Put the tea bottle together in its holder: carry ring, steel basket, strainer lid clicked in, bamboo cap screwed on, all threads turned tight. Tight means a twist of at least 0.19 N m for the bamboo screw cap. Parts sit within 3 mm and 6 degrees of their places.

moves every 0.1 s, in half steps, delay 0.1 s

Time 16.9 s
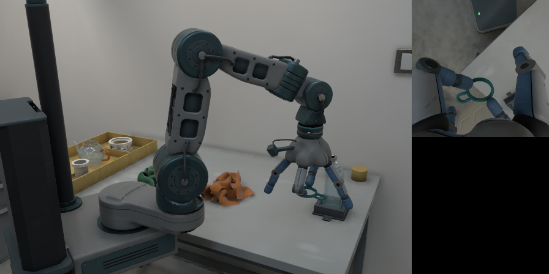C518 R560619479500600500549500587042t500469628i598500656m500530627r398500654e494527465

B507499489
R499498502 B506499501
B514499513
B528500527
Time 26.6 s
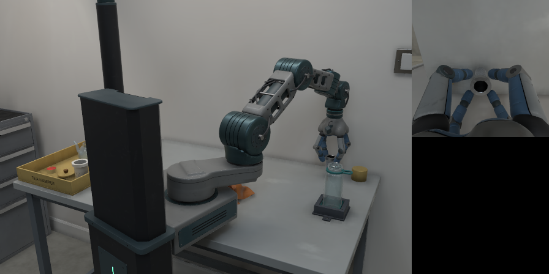C518 R616645615500600500472500596051t500465657i535500657m500535657r465500657e566557568

Rt500505500i495500500m500495500r505500500
Rt500505500i495500500m500495500r505500500
Rt500501500i499500500m500499500r501500500
Rt500504498i493500497m500492497r507500497
Rt500509496i486500494m500485494r514500494
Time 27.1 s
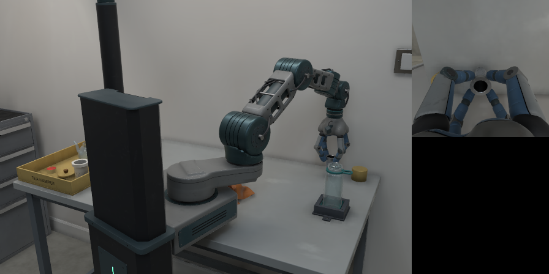C518 R616645615500600500472500596042t500470658i531500658m500531658r469500658e566557568

Rt500512495i481500492m500480492r519500492
Rm500481492
hold
hold
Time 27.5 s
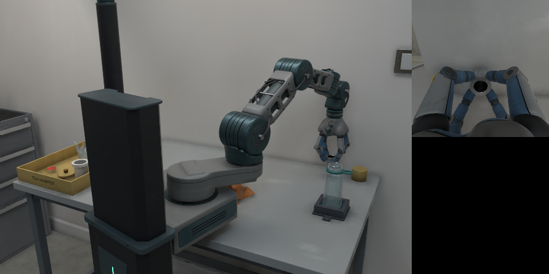C518 R616645615500600500472500596039t500471657i529500657m500530657r471500657e566557568

R497474495503498497500
R495446487506498492500e483462465
R489426466513500484500
R483422442519500477500
R477422425520500474500
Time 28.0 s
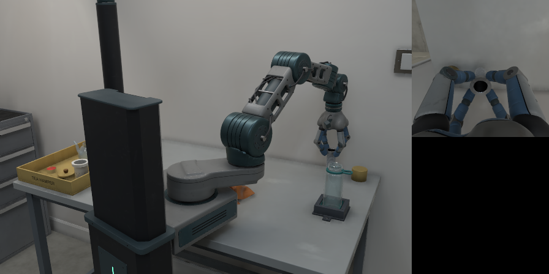C518 R615634610509599507471496596039t500471657i529500657m500530657r471500657e558543555

R475428416519500477500
R476436411512500483500
R475438409503500489500
R473442408497502495500
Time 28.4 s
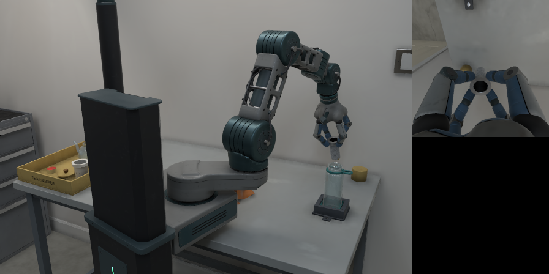C518 R611619593525595518470490595039t500471657i529500657m500530657r471500657e544530532

R473446408493502498500
R474450405492500500500
R476452403491500504500
R475456401486502512500
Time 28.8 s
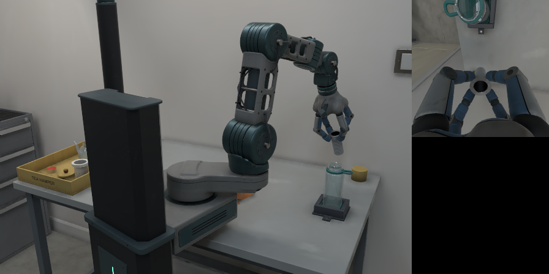C518 R606609575528595516470493595039t500471657i529500657m500530657r471500657e535527520

R476460403482502519500
R478470411482500527500
R481482418484500533500
R488502437489500532500
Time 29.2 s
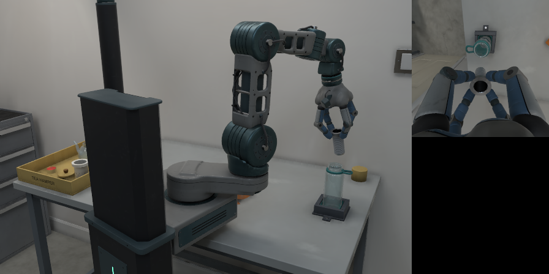C518 R599600553514599505471500596039t500471657i529500657m500530657r471500657e530526512

R492516459492500525500
R495514481
R499504494
hold
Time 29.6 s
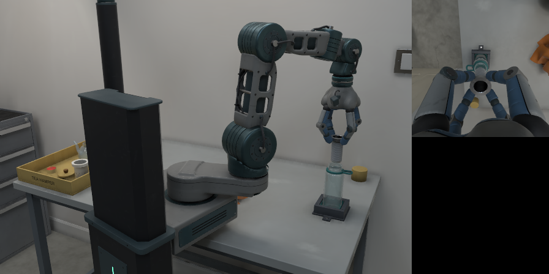C518 R598602545501600500471500596039t500471657i529500657m500530657r471500657e534527512

hold
hold
R500502500
R500504498
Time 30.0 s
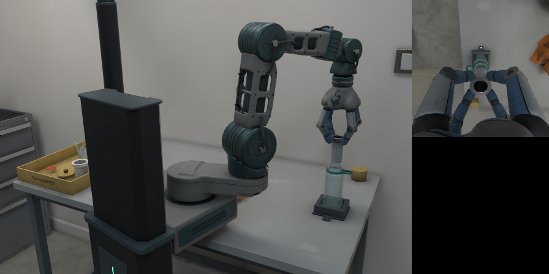C518 R598602545501600500471500596039t500471657i529500657m500530657r471500657e534527512

R500512498500500502500
R498518500
R500520500
R500522500
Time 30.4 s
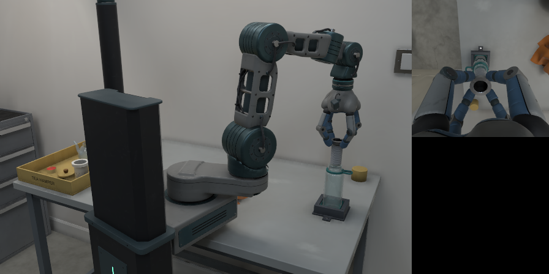C518 R597605545500600500471500596039t500471657i529500657m500530657r471500657e534527512

R500528500
R500532500
R500538500
R500542500
